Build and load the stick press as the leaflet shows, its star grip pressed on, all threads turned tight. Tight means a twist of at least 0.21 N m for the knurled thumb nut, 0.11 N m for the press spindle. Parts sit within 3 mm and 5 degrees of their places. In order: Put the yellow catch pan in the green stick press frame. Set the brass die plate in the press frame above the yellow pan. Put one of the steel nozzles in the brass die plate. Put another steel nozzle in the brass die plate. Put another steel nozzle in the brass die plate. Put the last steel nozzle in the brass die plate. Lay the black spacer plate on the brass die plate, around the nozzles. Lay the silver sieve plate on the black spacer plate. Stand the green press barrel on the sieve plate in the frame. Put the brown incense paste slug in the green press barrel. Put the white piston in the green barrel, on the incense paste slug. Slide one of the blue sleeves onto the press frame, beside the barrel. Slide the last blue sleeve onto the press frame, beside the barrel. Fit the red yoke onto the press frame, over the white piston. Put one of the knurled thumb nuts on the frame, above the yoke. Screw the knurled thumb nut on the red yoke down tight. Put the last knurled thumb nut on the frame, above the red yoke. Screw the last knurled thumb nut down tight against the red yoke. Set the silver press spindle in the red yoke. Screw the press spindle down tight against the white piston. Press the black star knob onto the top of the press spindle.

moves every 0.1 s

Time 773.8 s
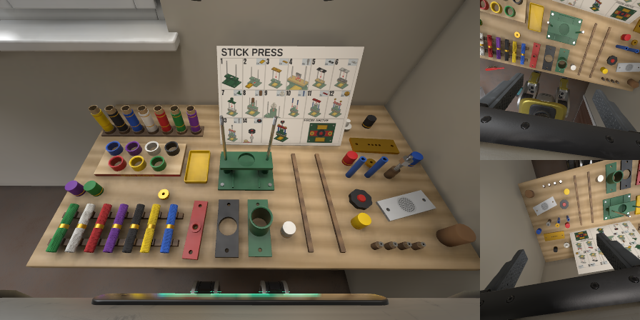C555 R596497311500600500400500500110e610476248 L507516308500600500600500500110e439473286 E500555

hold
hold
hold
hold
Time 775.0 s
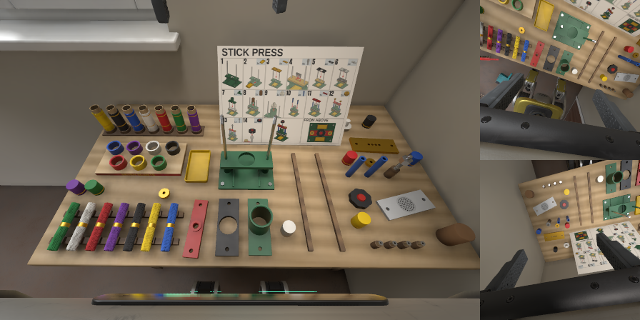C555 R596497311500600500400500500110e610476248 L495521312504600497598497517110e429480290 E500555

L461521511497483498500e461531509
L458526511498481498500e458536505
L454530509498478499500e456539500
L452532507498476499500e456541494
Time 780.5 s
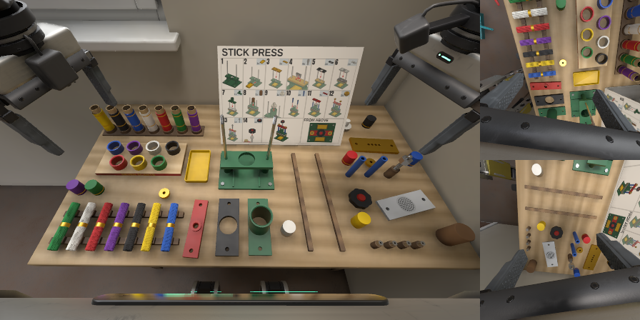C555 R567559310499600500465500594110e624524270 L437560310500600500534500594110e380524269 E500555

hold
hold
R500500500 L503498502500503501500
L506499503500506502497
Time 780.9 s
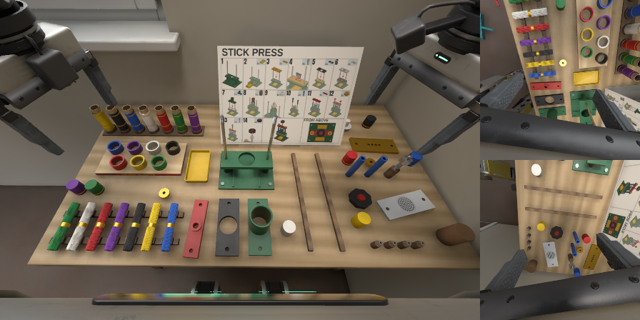C555 R567559310500600500466500594110e623524270 L437560310499600500535500593110e381524270 E500555

L511510505501509503500
L514525507502512504496
L516536509504517505500
L518542510505521506496
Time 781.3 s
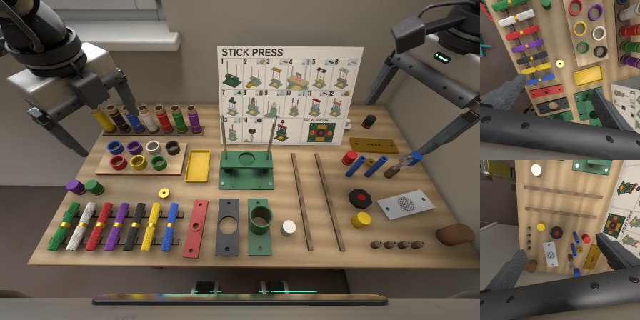C555 R567559310500600500466500594110e623524270 L443569313493600504553500585103e384527276 E500555

L520544510505524506500
L521543510506525506495
L522541511507525506500
L524539512508525505496
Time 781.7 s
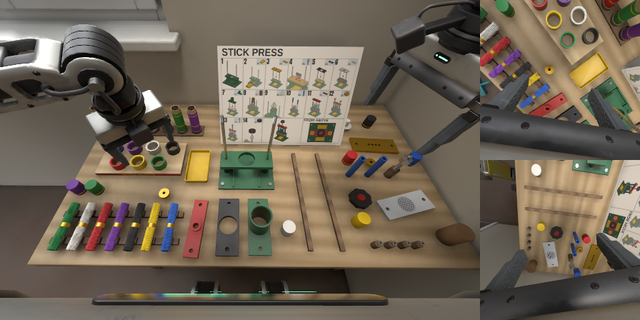C555 R567559310500600500466500594110e623524270 L452588318488598517580500560094e391535284 E500555

L526538513508525504500e518516515
L527538514508525504496e518516514
L525540513508524503500e515517510
L521542511508522501500e512518505
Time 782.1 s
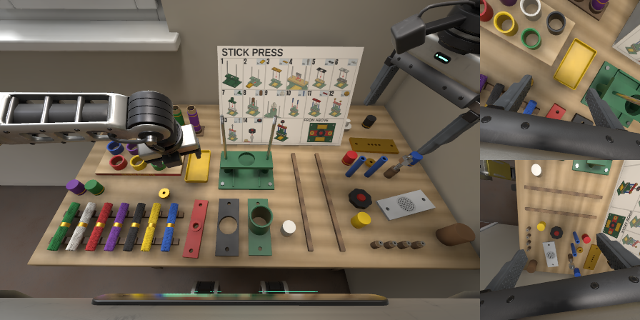C555 R567559310500600500466500594110e623524270 L464606324491594532597501525086e399543291 E500555

L514540507507519500500
L507536504506515500497
L503527502504509500500
L501518500502505500500
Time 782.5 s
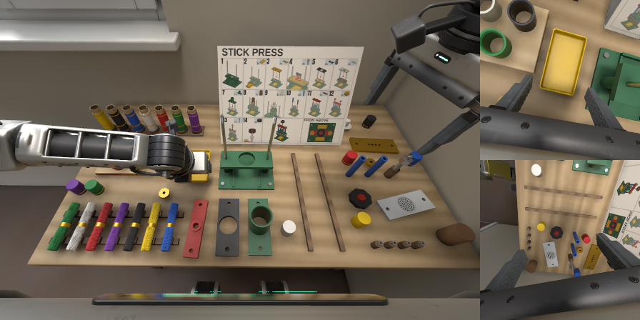C555 R567559310500600500466500594110e623524270 L468622326499591541600500502083e401549290 E500555

L499509500
L499503500
hold
hold
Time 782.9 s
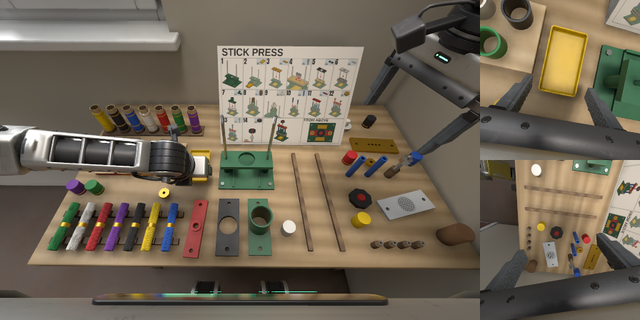C555 R567559310500600500466500594110e623524270 L468624326500591542600500500083e401550290 E500555

L500507500
L500515500
L500517500
L500514500
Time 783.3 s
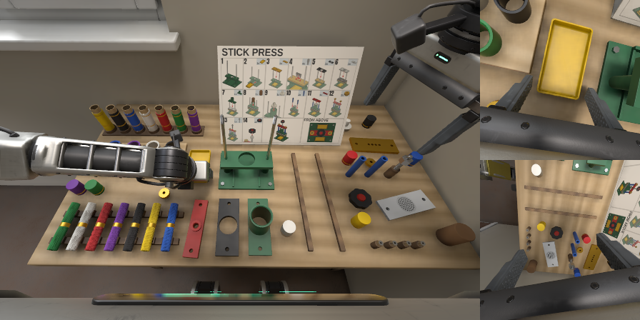C555 R567559310500600500466500594110e623524270 L468630326500591542600500500083e402553289 E500555

L500508499
L500503500
L500501500
hold
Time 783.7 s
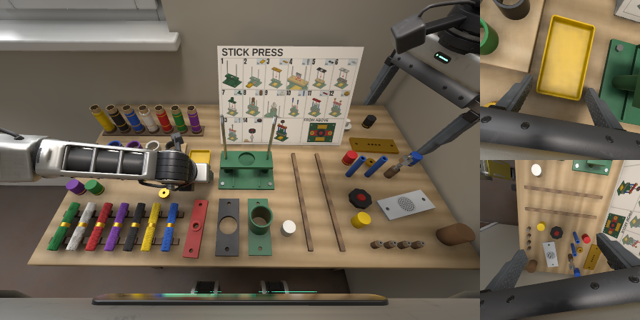C555 R567559310500600500466500594110e623524270 L468631326500591542600500500083e403554289 E500555

L500500500500500500481
hold
hold
hold
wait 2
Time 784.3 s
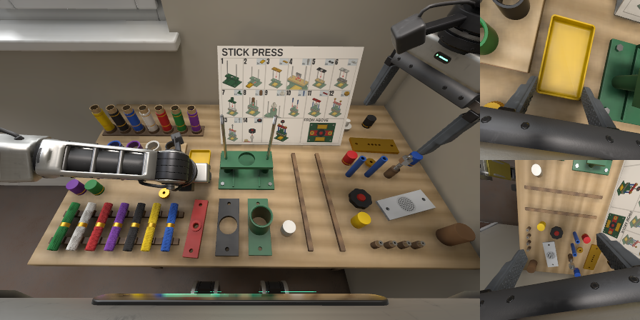C555 R567559310500600500466500594110e623524270 L468631326500591542600500500070e403554289 E500555

L500491499499500500500
L500481496498500500500
L500477486495500500500
L500477475493500500500
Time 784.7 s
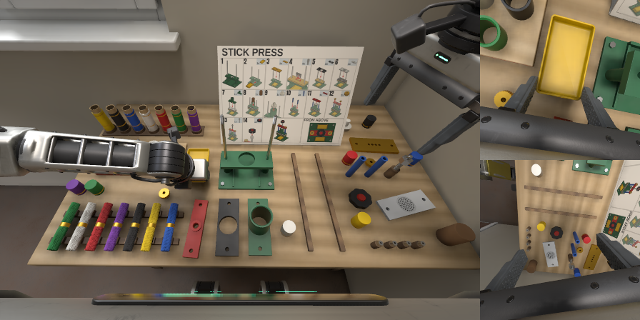C555 R567559310500600500466500594110e623524270 L468623321500593537600500500070e401551289 E500555

L502480463490500500500
L505484454488500500500
L510487453487500500500
L516488457486500500500
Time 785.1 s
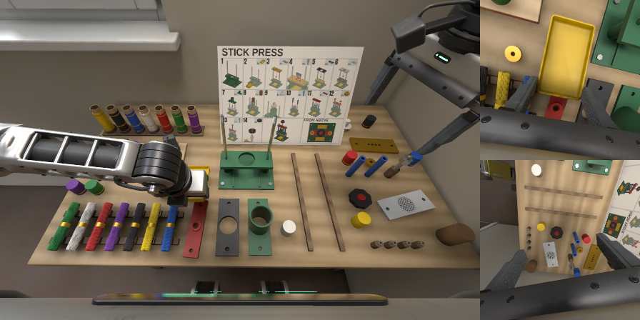C555 R567559310500600500466500594110e623524270 L471616302500598520600500500070e400549289 E500555

L525488467487500500500
L532487479488501500500
L538485493487501500500
L543484503487500500500
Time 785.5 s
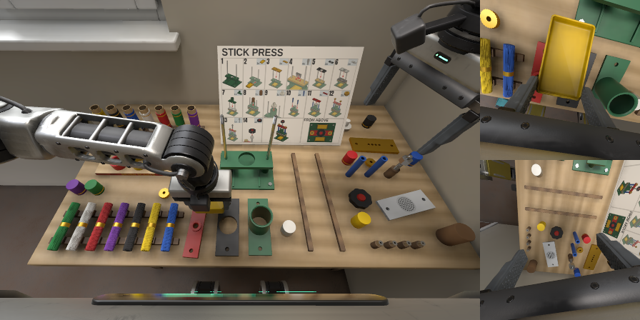C555 R567559310500600500466500594110e623524270 L486610295500600500600500500070e412550297 E500555

L544486511488500500500
L542489516489500500500
L535495516491500500500
L527502513494500499500
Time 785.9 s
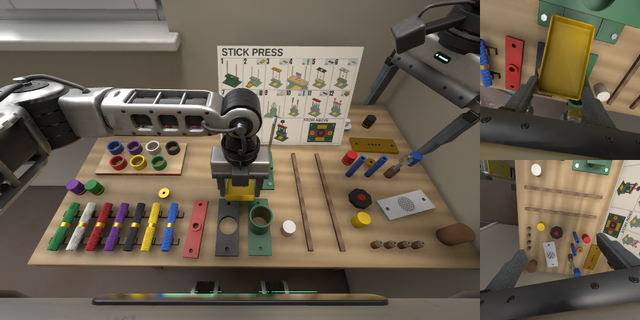C555 R567559310500600500466500594110e623524270 L503607301499599484600500500070e430549304 E500555

L516509509496500499500
L507512504
L502509502499500500500
hold
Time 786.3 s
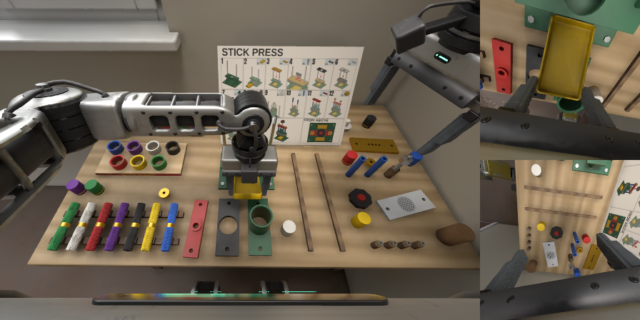C555 R567559310500600500466500594110e623524270 L506610303500598480600500500070e435551305 E500555

hold
hold
hold
L500502509
L500504519502500500500
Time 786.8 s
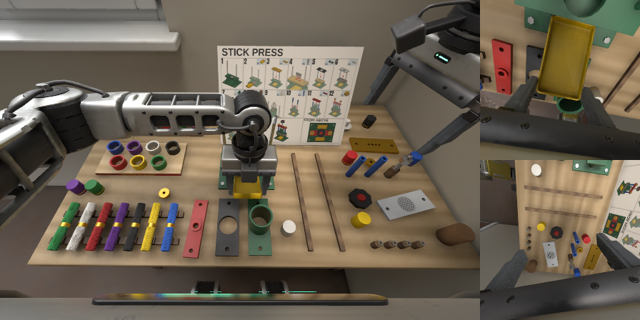C555 R567559310500600500466500594110e623524270 L506611305500598481600500500070e435551305 E500555

L501508522507500500500
L500512521512500500500
L500513517515500500500
L500512514515500499500
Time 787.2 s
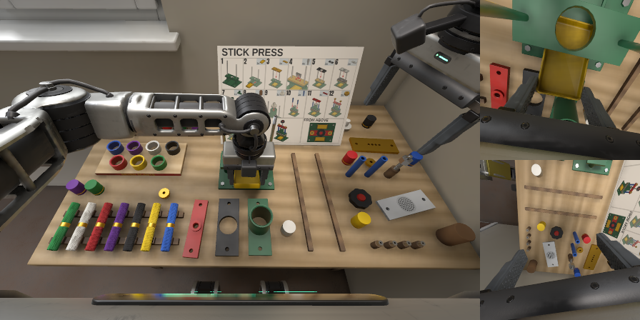C555 R567559310500600500466500594110e623524270 L506616314500600496600500500070e436551305 E500555

L500512516515500499500
L500512519515500500500
L500513516515499500500
L500513510515499500500
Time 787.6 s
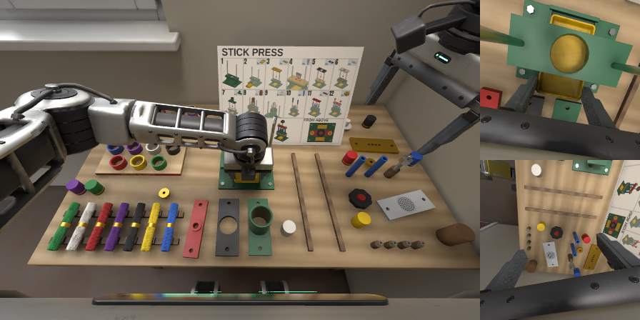C555 R567559310500600500466500594110e623524270 L506621321500598519600500500070e436552304 E500555

L500513503515500500500
L500514499515501500500
L501514499512500500500
L501513499507500500500
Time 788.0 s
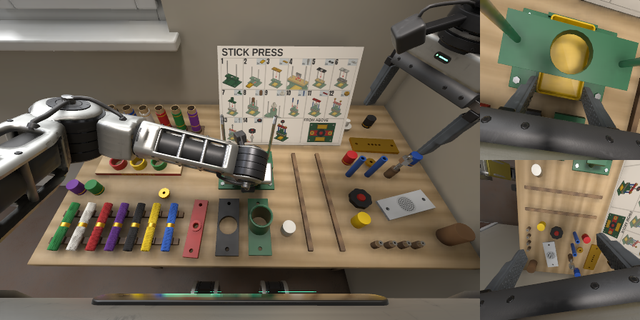C555 R567559310500600500466500594110e623524270 L507627322500592539600500500070e437556303 E500555

L500508500503500500500
hold
hold
L500501500500500500513
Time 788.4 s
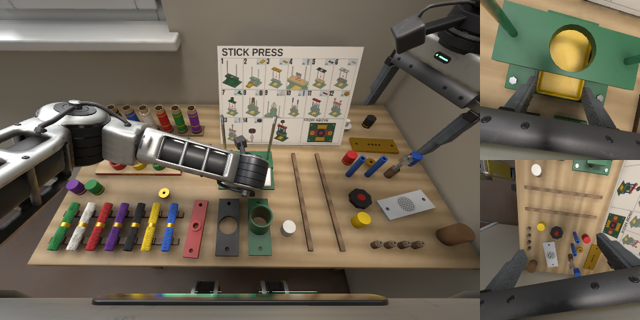C555 R567559310500600500466500594110e623524270 L507629322500591542600500500070e438557303 E500555

hold
hold
hold
L500498499
R503497503 L499490497
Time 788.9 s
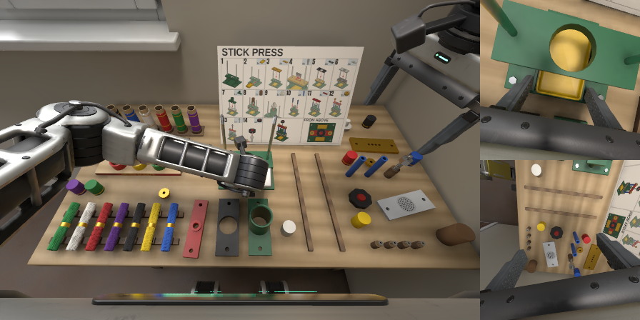C555 R567559310500600500466500594110e623524270 L507629321500591542600500500083e438557303 E500555

R508496508500501500496 L499480495500499500500
R514506513500503500500 L495469495498495500500
R519519518500504500496 L490462496497491500497
R523528522500505500500 L478462497496487500500
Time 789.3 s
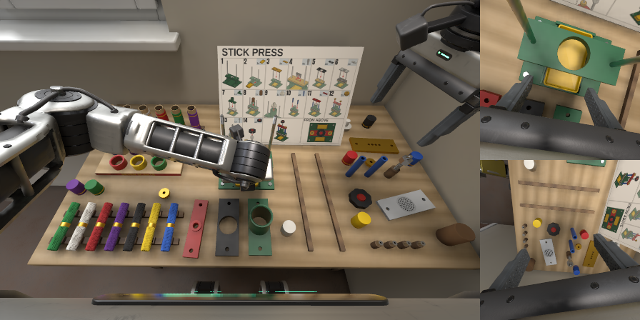C555 R572562316500600500469500595102e624526269 L504617319498592540600500507081e435551305 E500555

R525533524500506500495 L466465496494484499500
R526534526501507500500 L459469495493482499500
R527534526501507499495 L456473494493481499500
R528532527500507499500 L456474494493480498500
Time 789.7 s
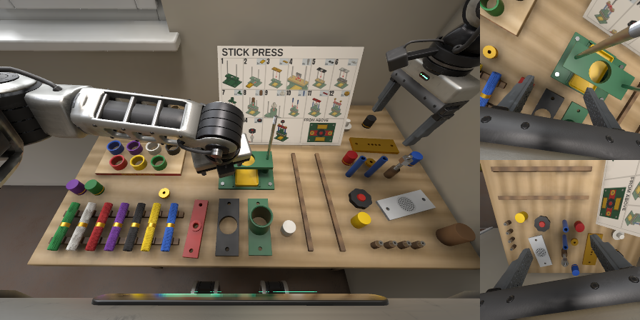C555 R584577327500600500479500598092e624530268 L487602317490595529594500533080e421545303 E500555

R528530528500508500495 L456472494493479497496
R530528529501508500500 L457470495493479497500
R531526530501508500495 L460468495494479497500
R532522532500507500500e490503516 L462467495494479496500
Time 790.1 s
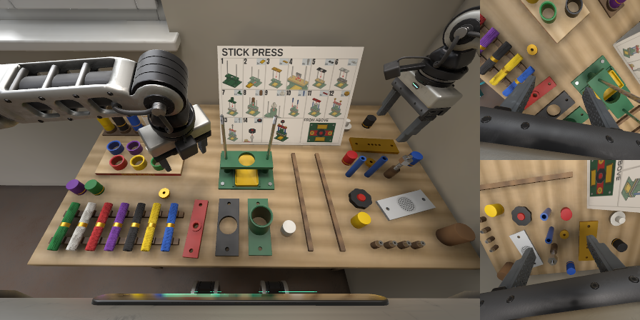C555 R597590340500600500491500600082e622534272 L469589314488598516579499561076e404538295 E500555

R533519533500507499496 L463466496494479495497
R533517533501507499500 L464464496495480495500
R531519532501507500497 L465463495496481496500
R526522527501505500500 L467463495496482496500
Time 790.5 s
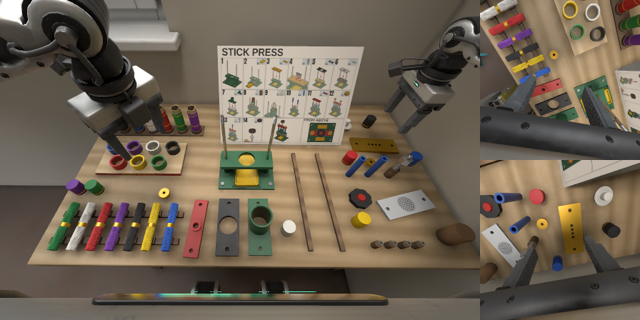C555 R612599354500600499502501600075e614536283 L453573312493600506557499582073e390531284 E500555

R519524520501504500500 L468465496496484495500
R510521512501503500500 L471470496497487496500
R503516505501502499500 L475477497498489497497
R500509502 L482490498499492498497
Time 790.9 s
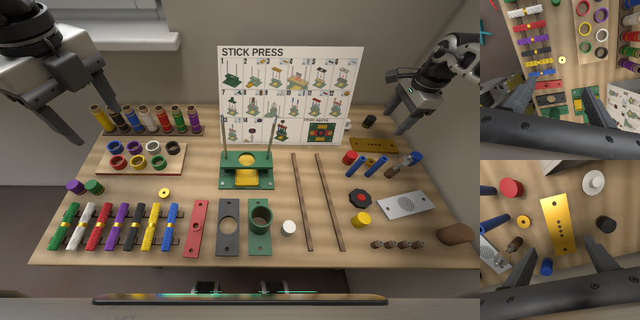C555 R618608360500600500506500600075e607540289 L440559310499600500538500593069e383527273 E500555

L488501498499495499500
L495504499
hold
hold
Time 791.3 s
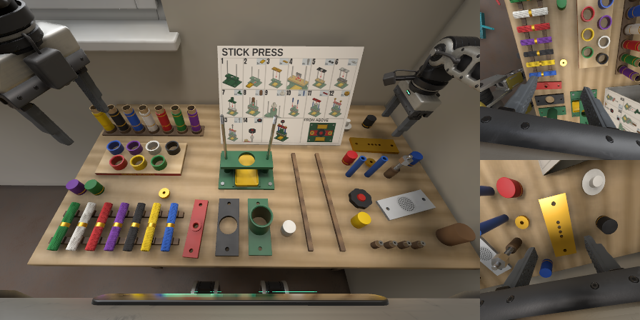C555 R617609360500600500507500600075e607541289 L437560310500600500534500594070e381527270 E500555

L500500500
hold
hold
R500502500 L500502501
R500508500e499509502 L500508501e499508500
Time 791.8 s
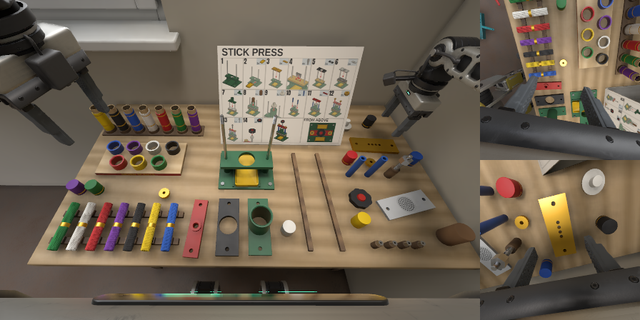C555 R617609360500600500507500600075e607541289 L437560310500600500534500594070e381527270 E500555

R500517500e498517502 L500517500e499515499
R500522500e498519503 L500522500e498517498
R500519501e499516502 L500519500e499516498
R500518500e500518501 L500518500e500518499
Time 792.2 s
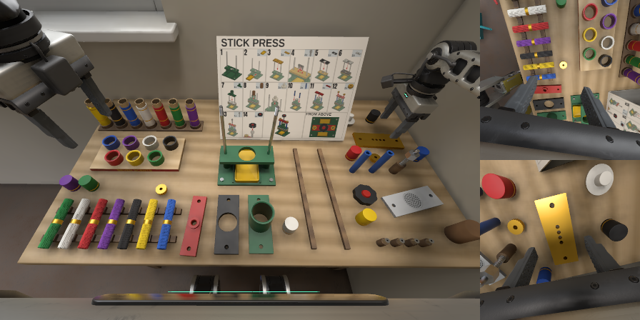C555 R618611360500600500507500600075e606541290 L437562310500600500534500594070e381526270 E500555

R500517500e500518500 L500517500e500518500
R500515500e500516500 L500515500e500516500
R500514500e500514501 L500514500e500515500
R499513500e501513500 L500513500e500514500
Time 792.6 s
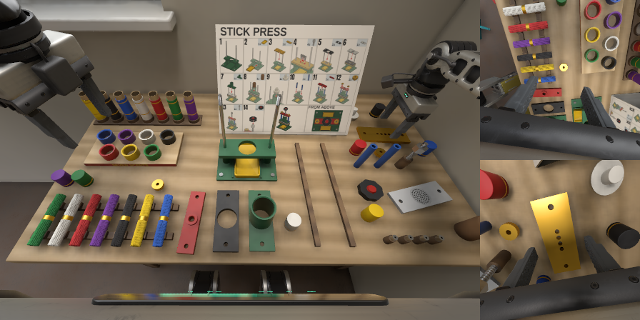C555 R618611360500600500507500600075e606541290 L437562310500600500534500594070e381527270 E500555

R499508500e503511500 L500507500e500512501
hold
R501499500
hold
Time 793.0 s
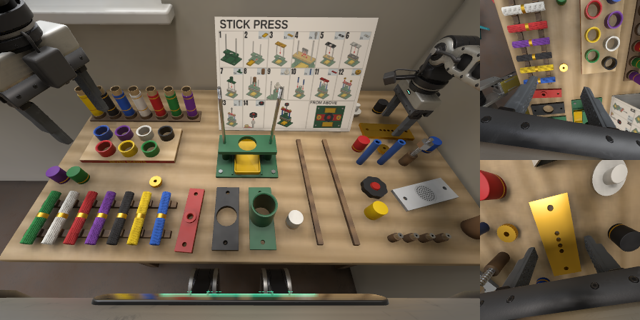C555 R618608360500600500507500600075e607541289 L437559310500600500534500594070e381527270 E500555

hold
R499508499
R499516498
R500518499
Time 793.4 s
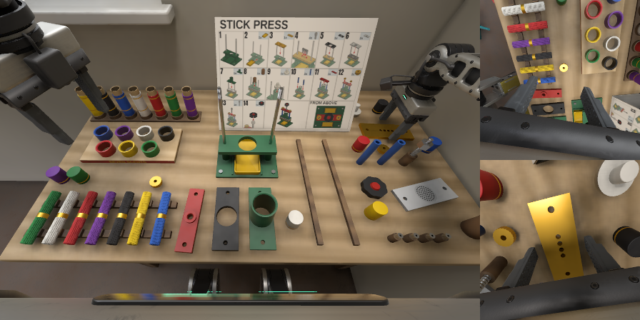C555 R617613359500600500507500600075e607542289 L437560310500600500534500594070e381527270 E500555

R500515500
R499509500
R500504500
hold
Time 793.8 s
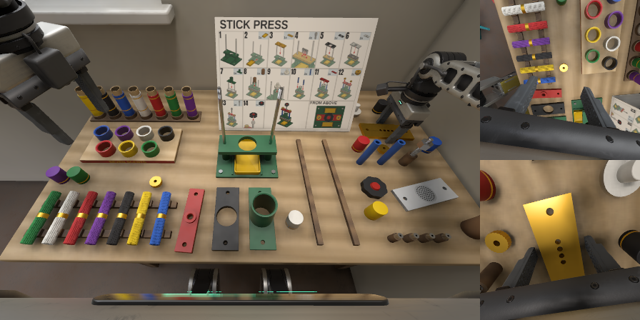C555 R617616359500600500507500600075e605544290 L437560310500600500534500594070e381527270 E500555

hold
R500500500500500500465
hold
hold
hold
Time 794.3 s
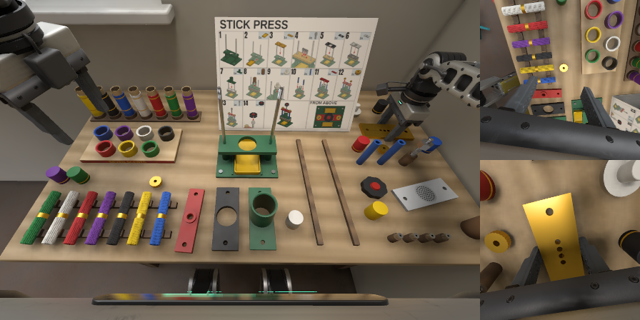C555 R617617359500600500507500600058e605544290 L437560310500600500534500594070e381527270 E500555

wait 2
R500498500 L500498500
R500491500e499492501 L500492500e500492499
R500482500e498482501 L500484500e499483499
R499473500e499475501 L500478499e499476499
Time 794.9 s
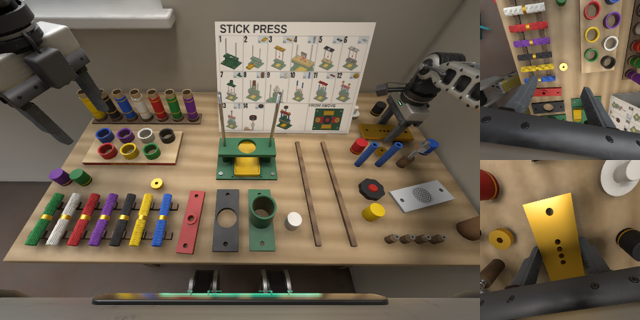C555 R617617359500600500507500600058e605545290 L437560310500600500534500594070e381527270 E500555

R500469500500500500500e502474500 L500475499e500476500
R500469501e502474499 L500474500e500477500
R500473500e501477500 L500476500e500478500
R500480500e499479501 L499482499e499480498
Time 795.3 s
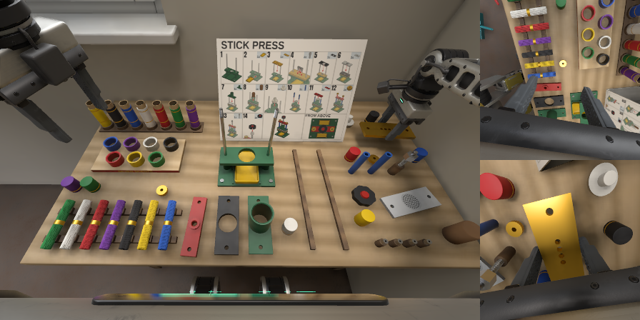C555 R617615359500600500507500600058e605544290 L437558310500600500534500594070e381526271 E500555

R500489500e499487501 L499491499e499488498
Re499496501
hold
hold
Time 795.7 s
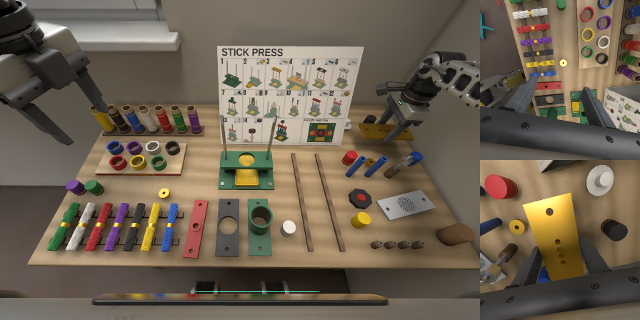C555 R617617359500600500507500600058e604544290 L436560310500600499534501594070e381526270 E500555

R500495499
R500487499
R500476500
R500465500
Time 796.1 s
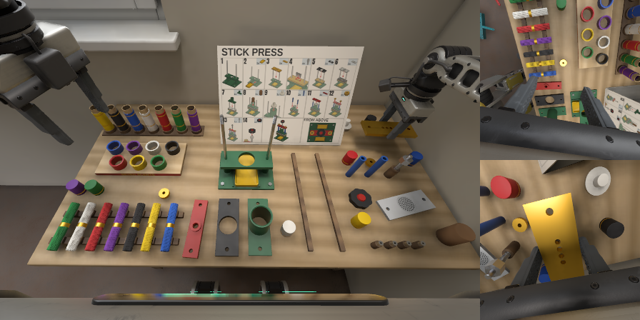C555 R617612359500600500507500600058e606542289 L436560310500600499534501594070e380526270 E500555

R498458499
R489459497
R478464495
R467468493
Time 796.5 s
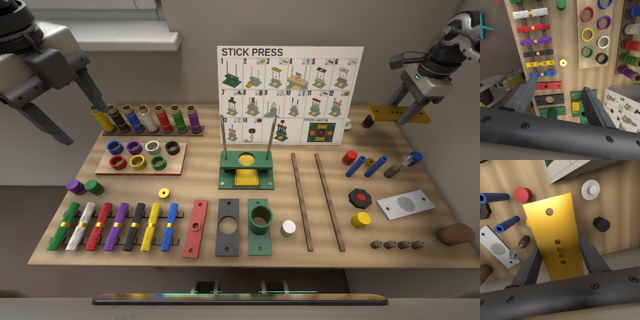C555 R612596358500600500507500600058e611535286 L436560310500600500534501594070e381526270 E500555

R459471490500499500500
R454474489
R452477489
R451479489500499501500
